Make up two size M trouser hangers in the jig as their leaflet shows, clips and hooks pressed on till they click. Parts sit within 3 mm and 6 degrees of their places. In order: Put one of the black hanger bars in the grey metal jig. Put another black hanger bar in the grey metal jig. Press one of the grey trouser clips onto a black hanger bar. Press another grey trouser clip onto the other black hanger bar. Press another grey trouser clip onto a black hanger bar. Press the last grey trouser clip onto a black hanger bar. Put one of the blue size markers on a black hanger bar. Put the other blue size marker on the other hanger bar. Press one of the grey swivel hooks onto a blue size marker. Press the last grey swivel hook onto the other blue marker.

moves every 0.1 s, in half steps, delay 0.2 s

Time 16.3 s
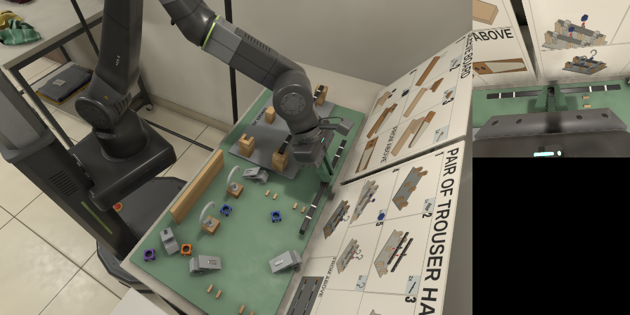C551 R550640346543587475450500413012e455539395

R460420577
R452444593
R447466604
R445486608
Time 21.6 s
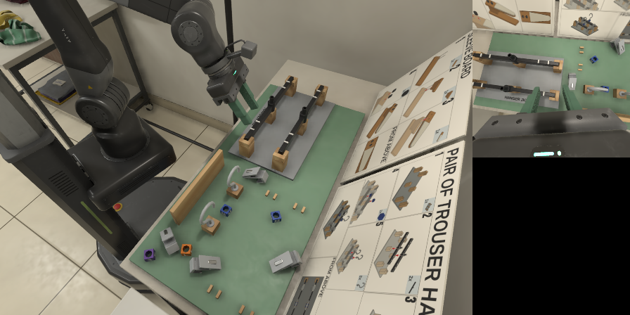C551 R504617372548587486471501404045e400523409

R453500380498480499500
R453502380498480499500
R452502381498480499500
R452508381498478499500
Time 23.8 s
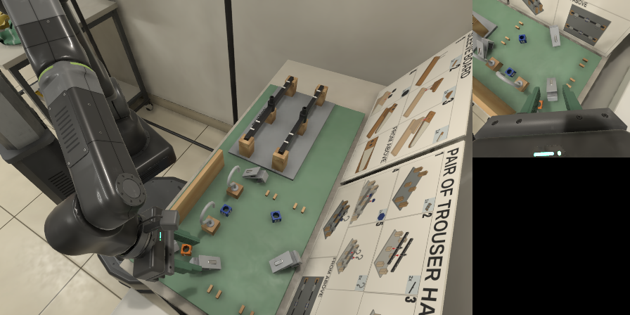C551 R476638298554584508515500401045e421534366

hold
R505518503
R508536506
R511542505501500498500
R509536504499500497500
R509532504
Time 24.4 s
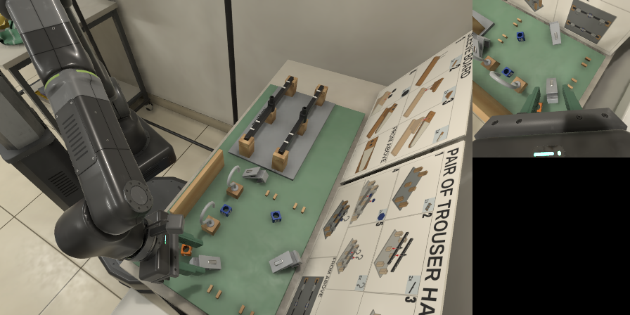C551 R478644298554584509515500401045e423536363

R508526506
R505514503
R501504503
hold
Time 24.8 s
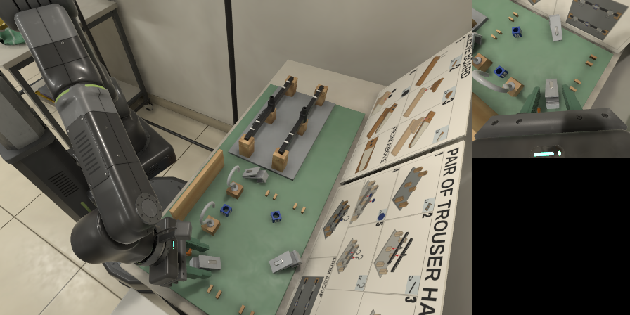C551 R479649299555583508515500401045e425537361

R499498502500500500460
R499498502500500500460
R501498503500500500460
hold
hold
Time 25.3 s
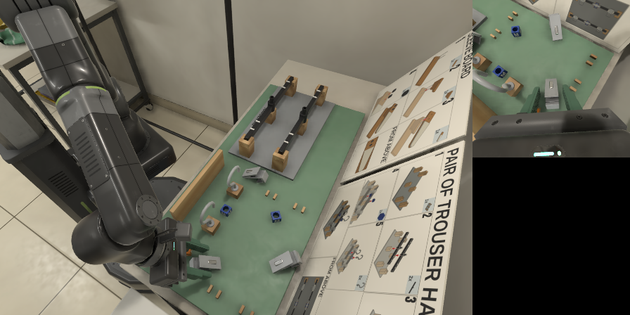C551 R479650299555583508515500401045e425538360

R499500502500500500474
hold
hold
hold
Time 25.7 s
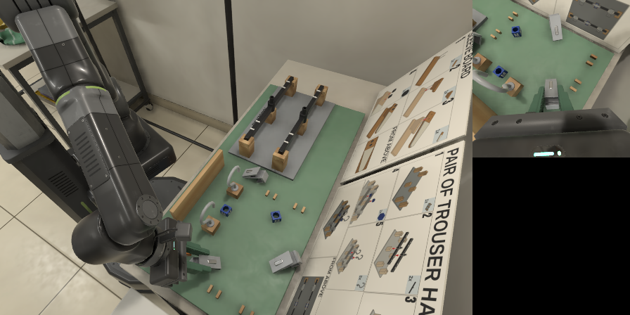C551 R479649299555583509515500401025e425538360

hold
R501470506497498501500
R501440513493494500500
R505416532484482499500
R510408553474470499500
R515406568467460499500
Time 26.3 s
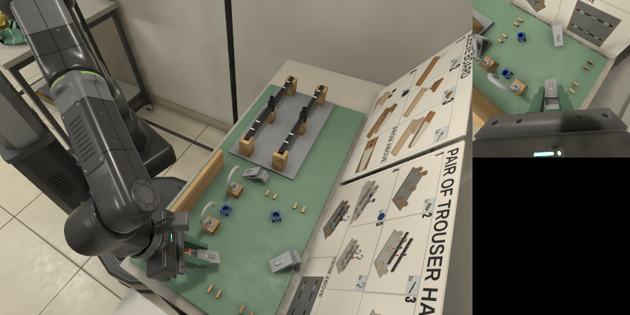C551 R479641300555583507519497402025e423535364

R516410576464456500500
R515426578463454502500
R514442579463452502500
R515464578462452503500
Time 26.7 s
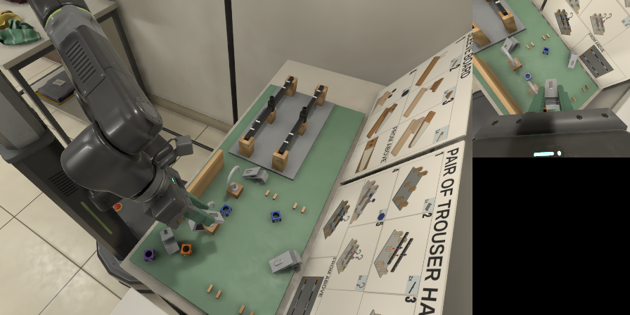C551 R483622315553585502546473415025e416527384

R515480578463452504500
R515490578463452504500
R513496578463452504500
R513498578465452505500
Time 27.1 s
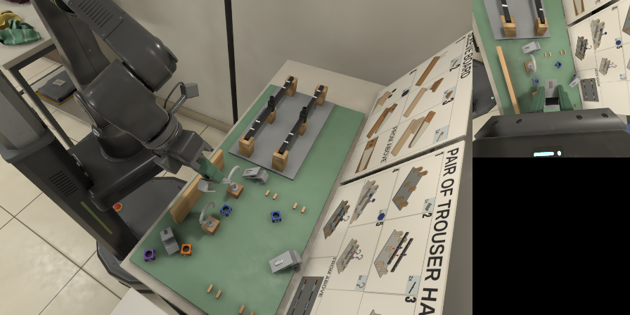C551 R486615331550586497573455448025e408523399

R514500577465452505500
R515500578464452507500
R514500579466452508500
R513498578467452509500
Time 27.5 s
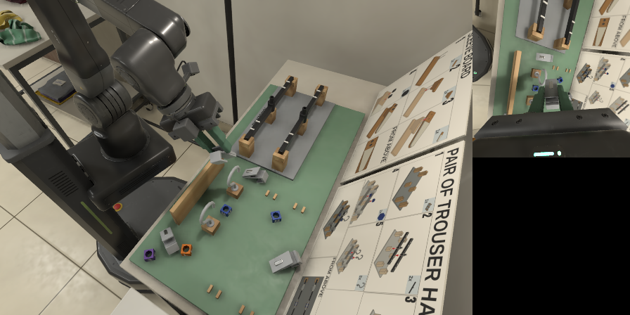C551 R489615347549587491586451491025e400523408

R514500577467452509500
R514506577466452511500
R514512577466452511500
R515520578468452512500
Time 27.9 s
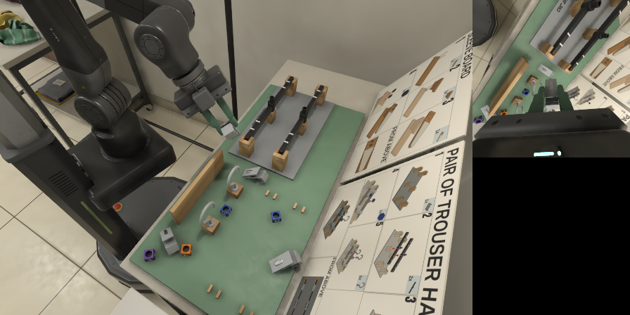C551 R493615366546588484584463539025e391523411

R515528578467450514500
R515538575468450515500
R515544570471454514500
R522550551479466510500
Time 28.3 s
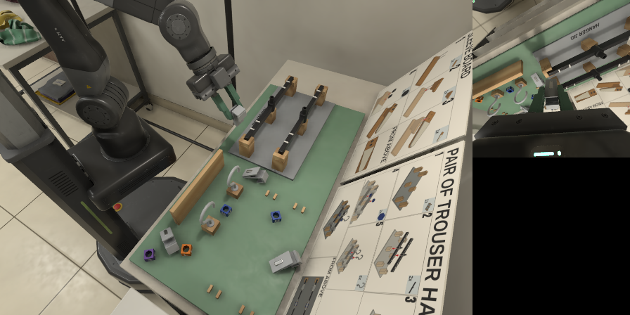C551 R496620381544588479569483571025e392523409

R524554528486478507500
R524552507492488504500
R522544496497494501500
R512524493
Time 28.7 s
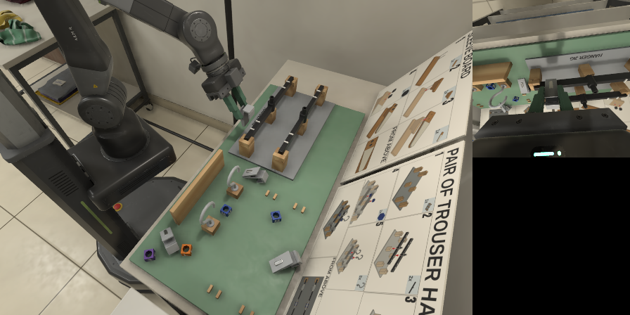C551 R501632390542588476551500586025e407523410

hold
R497500501
hold
R500500500
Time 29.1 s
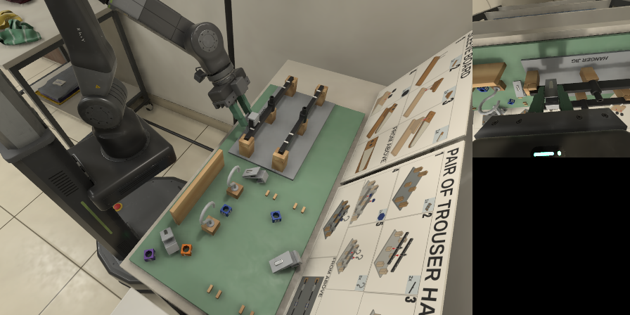C551 R503636389542587476550500587025e411523410

R504502498
R509506494
R508510496
R501510498
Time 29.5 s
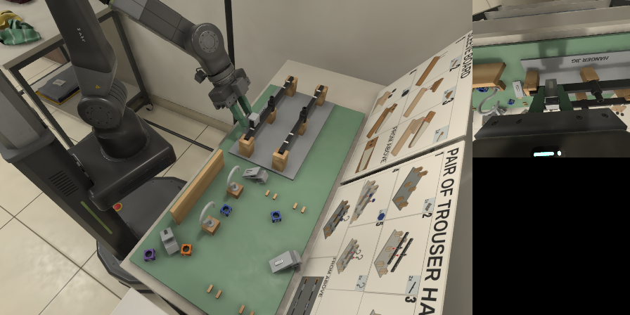C551 R504636388542587476550500587025e412523410

R499510502
R499512502
hold
R498502499
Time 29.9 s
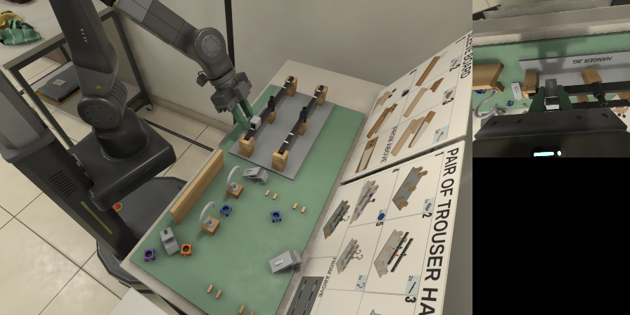C551 R504639388542587476550500586025e414524410

hold
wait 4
R498500499
hold
hold
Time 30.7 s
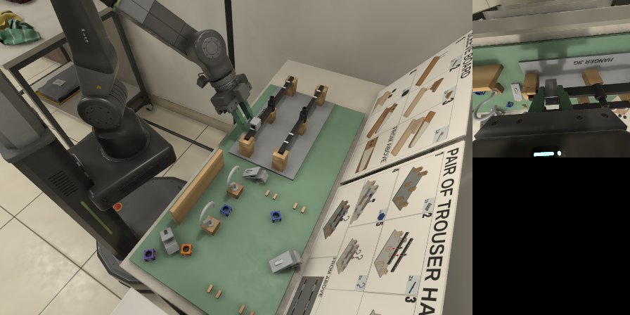C551 R504639388542587476550500587025e415524410

hold
R499506502
R499514502
R499518502501500503500
R497518501
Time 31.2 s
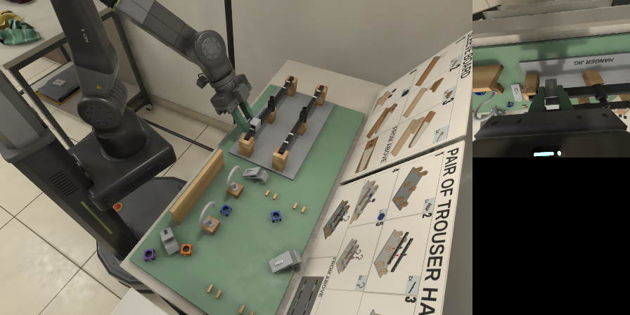C551 R504640388542587476550500586025e416524410

R500516500501500503500
R498522499502500504500
R500528500503500507500
R501534498504500508500
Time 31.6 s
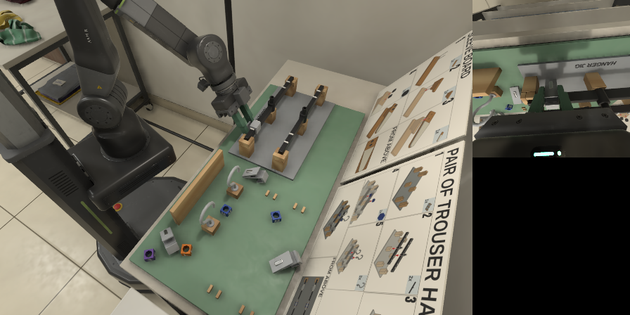C551 R504642388542587476550500586025e419524410

hold
R501532498
R500520500503500507500
R498508499501500503500
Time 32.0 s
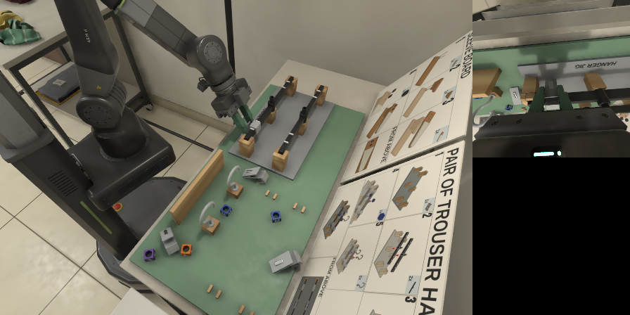C551 R504643388542587476550500586025e419524410

R498500499
R497492501500500500500
R499490502
hold
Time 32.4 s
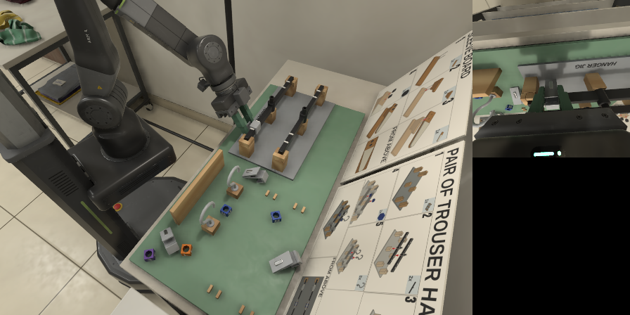C551 R504643388542588476550500586025e418525410

hold
hold
R498502499
R498504499
R499504502
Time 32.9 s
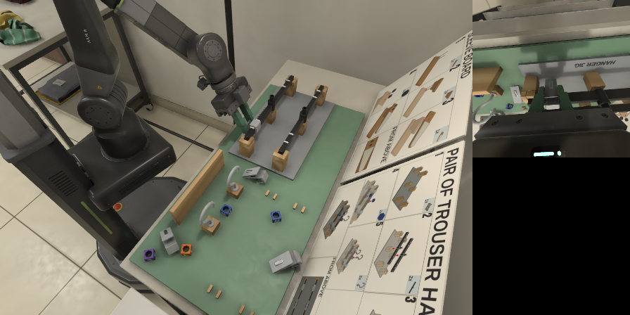C551 R504641388542588476550500586025e417524410

R499502502500500500510
R499500502500500500509
hold
hold
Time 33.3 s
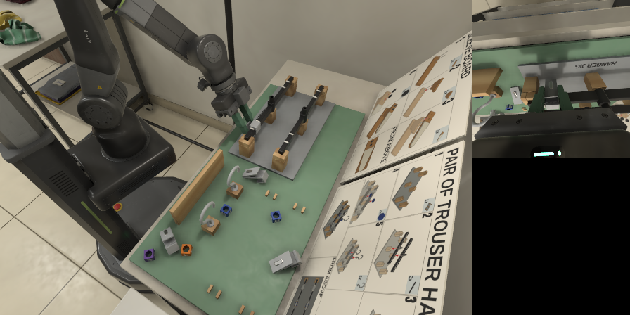C551 R504642388542588476550500586025e418524410

hold
hold
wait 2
R493472503
R490446501503504499500
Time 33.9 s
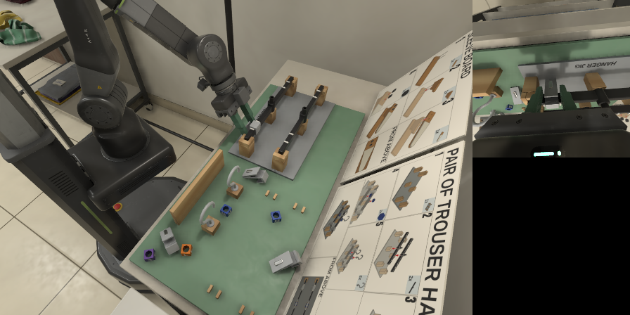C551 R504642388542588476550500586034e418524410

R493442481509518501500
R502456458515532503503
R511476440521544504500
R515492431523552506500
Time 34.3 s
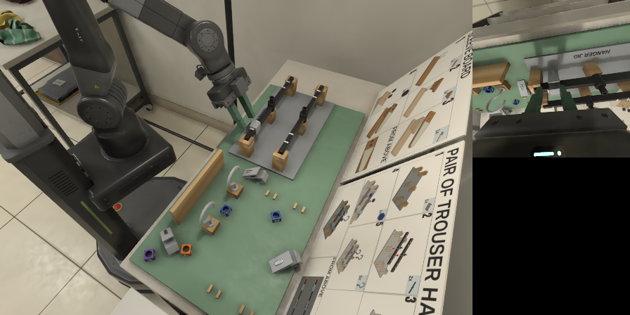C551 R503633385539589476558496582034e410523410

R518502426520554506500
R518502426517554507500
R517502425516556508500
R516500426514556507500
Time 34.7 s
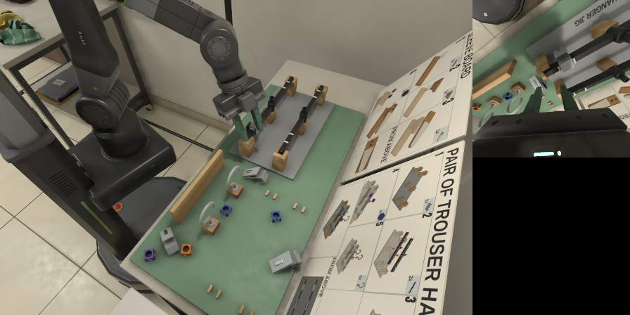C551 R506631370527594479584488553037e417524407

R516500426513556506500
R517500427510558507504
R518500426509558508500
R518500426506556509500
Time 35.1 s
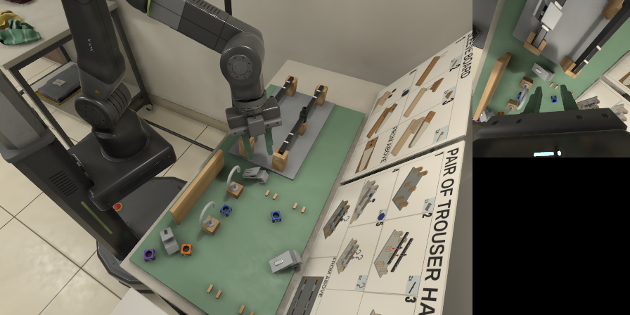C551 R510631354513597481599489512037e429527401

R516500426504556508500
R515500428503558509500
R516498426502558508500
R518498426499556509503
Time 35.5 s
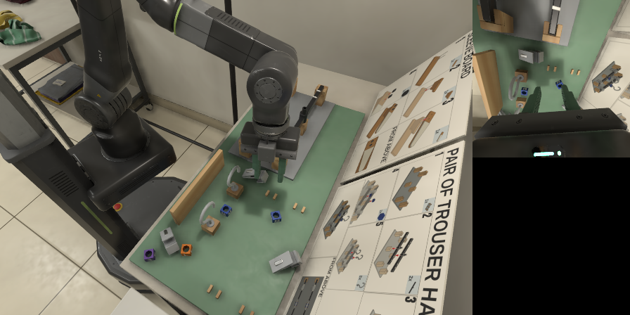C551 R514632335497599484593497464041e445535390

R517498427496556509500
R516500426495558511500
R516500426495558511500
R517500427492556512500
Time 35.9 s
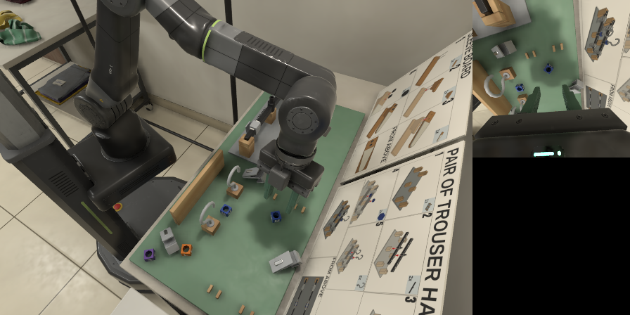C551 R518631321485598487573502432044e455542382

R516500429489554512500
R514506432489550512503
R506524451493536507500
R498538474495518504500
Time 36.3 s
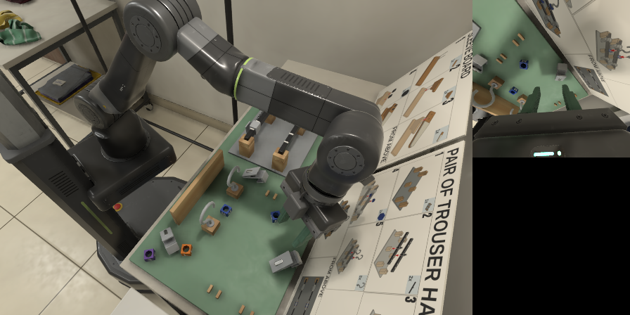C551 R522632305472595490539502408044e467557370

R496526492497506501500
R496510499498502499503
hold
R499498502
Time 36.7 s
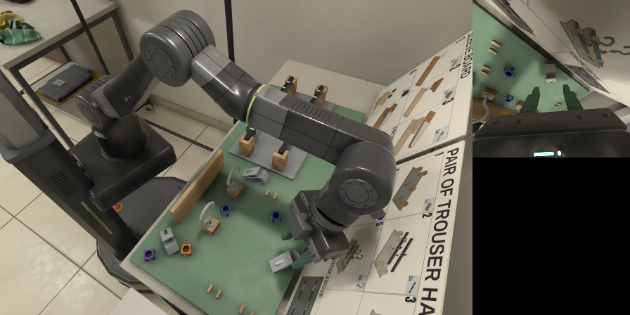C551 R522638300468594492526500403047e472566364

hold
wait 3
R494516501
R491534499499500502500
R489542498
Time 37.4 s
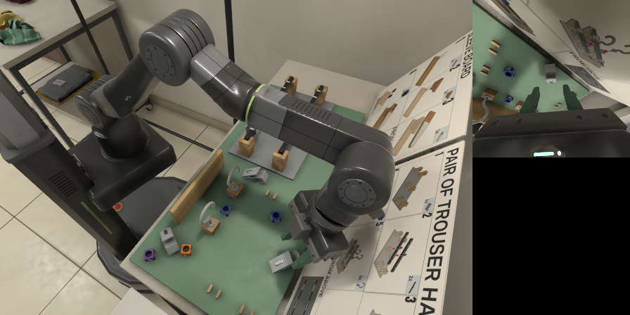C551 R522638300468594492526500403047e472565364

R491538499
R491532499
R493528500
R494516501
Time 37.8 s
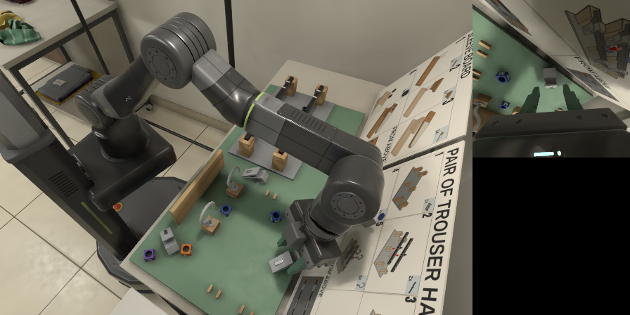C551 R520646299467594491526500403047e473567364

R499504502
hold
R499498502500500500460
R499498502500500500460
R499498502500500500460
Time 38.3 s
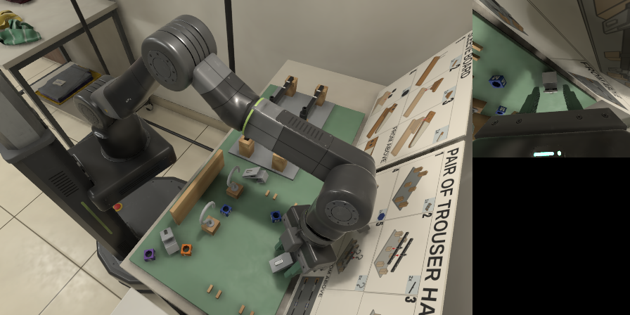C551 R519650299467594491526500403047e473567363

R499498502500500500468
hold
hold
hold
hold
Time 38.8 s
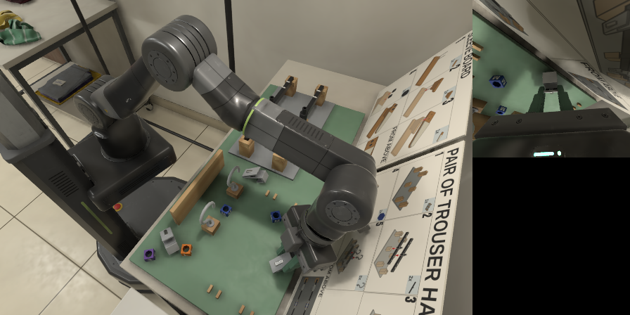C551 R519650299467594491526500403025e473567363

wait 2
R499472504498500499500
R501442513498502496500
R504422537495506489500
R510418560493508486500
R514416579491512482500
R516420590490514479500
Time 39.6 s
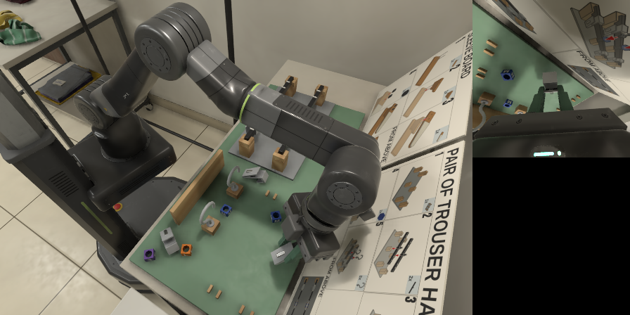C551 R520640302470595490524497403025e470561367

R517430600490516476500
R520442607491516474500
R523458614492518473500
R524472619492518468500
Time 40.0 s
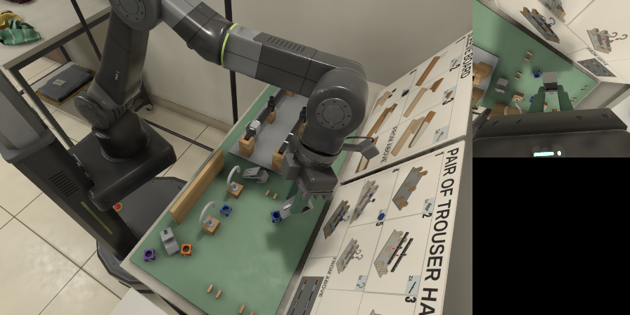C551 R525622324486598484511485402025e456542385

R523486621492518468500
R523492621493520467500
R524498622495520468500
R523498624496518466500
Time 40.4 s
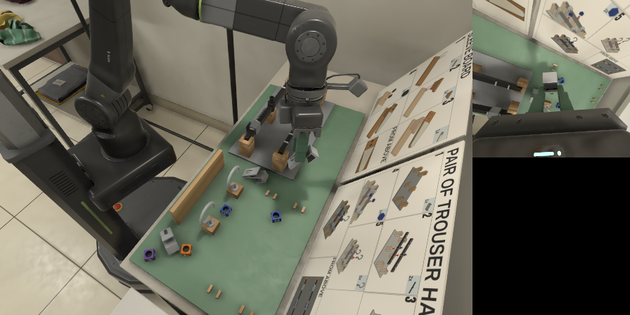C551 R530617349506597478493478403025e444533399

R523496621498518467500
R523496621499518466500
R523502621501518467500
R523508621502516465500
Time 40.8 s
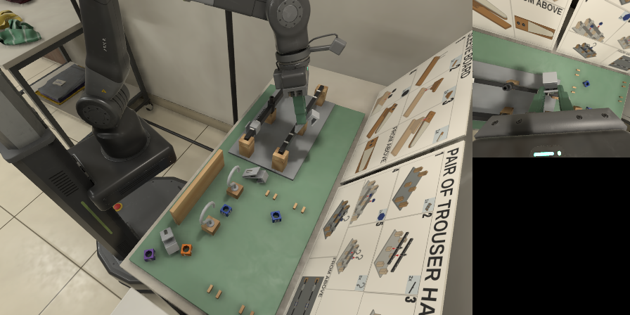C551 R536616376526593472474479406025e435529410

R522518618503516466500
R520526617503516466500
R521536608504514469500
R523544595504510472500
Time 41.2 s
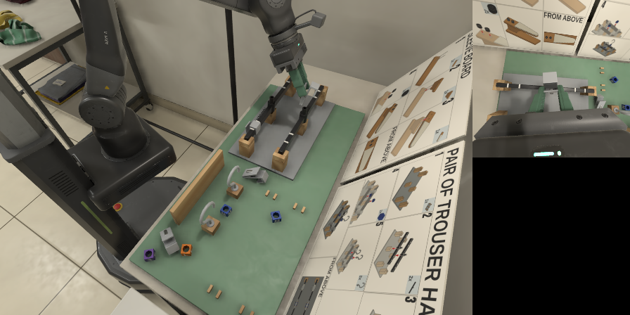C551 R540618399542585469460487409025e433529416

R524548564504508479500
R524548533504504486500
R524546507503502492500
R521540494
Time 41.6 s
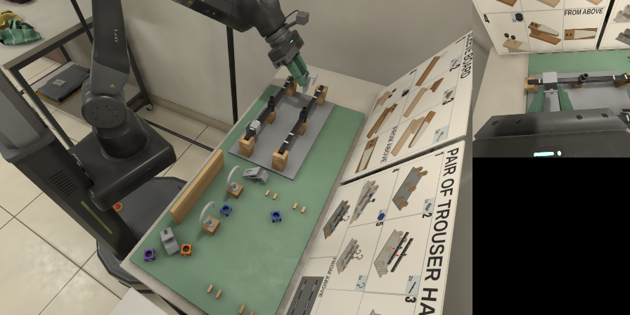C551 R546629420556576467451498413025e441533424

R512524493
hold
hold
hold
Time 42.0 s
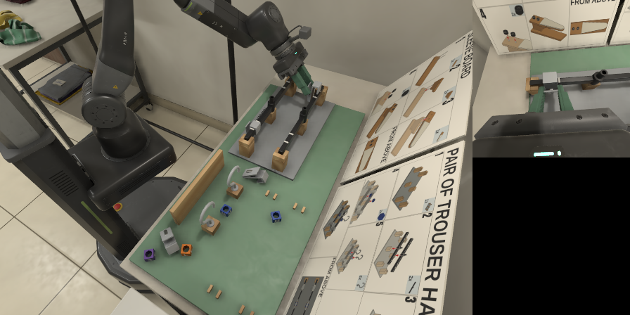C551 R550636419558575467450500413025e446535425

hold
hold
hold
R497498498
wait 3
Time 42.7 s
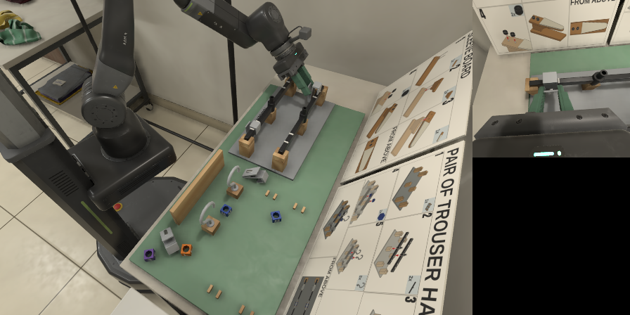C551 R550636419558575467450500413025e446535425

R502502497
R504508493
R503510495
R498510499
R497510501
